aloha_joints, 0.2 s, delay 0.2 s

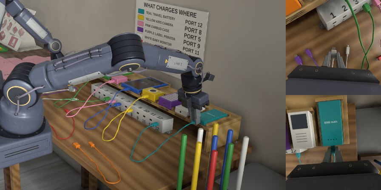R joints 43 52 43 68 -57 59 6, 611 -422 118, 25 0 -97, -1 -100 0, 13. L joints 37 42 22 102 -36 23 -32, 511 289 43, 29 -23 -93, -61 -79 0, 16. Torso joints 539. Base. Camera -403 -1260 696, 62 70 -35, 76 -65 5
[0.637, 0.740, 0.375, 1.779, -0.623, 0.400, -0.559, 0.15, 0.754, 0.904, 0.754, 1.179, -0.993, 1.023, 0.101, 0.11, 0.539, 0.000, 0.000, 0.000]

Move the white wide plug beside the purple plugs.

[0.656, 0.639, 0.242, 1.787, -0.542, 0.333, -0.348, 0.00, 0.753, 0.905, 0.754, 1.178, -0.994, 1.020, 0.102, 0.00, 0.539, 0.000, 0.000, 0.000]
